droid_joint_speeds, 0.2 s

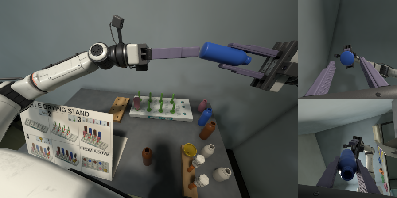R joints 69 41 -56 72 -14 76 -147, 507 -82 438, -20 96 17, -40 8 -91, 43. L joints 64 57 -56 117 140 -22 -31, 479 26 445, 30 -95 7, -89 -25 37, 66. Torso joints 388. Base. Head 20 44. Camera 147 28 560, 67 25 -70, 34 -94 0

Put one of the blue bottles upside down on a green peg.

[0.00, -0.01, 0.00, 0.02, 0.00, -0.02, 0.00, 0.74, 0.00, 0.00, 0.00, 0.00, 0.00, 0.00, 0.00, 0.49, 0.000, 0.000, 0.000, 0.00, 0.00, 0.00]
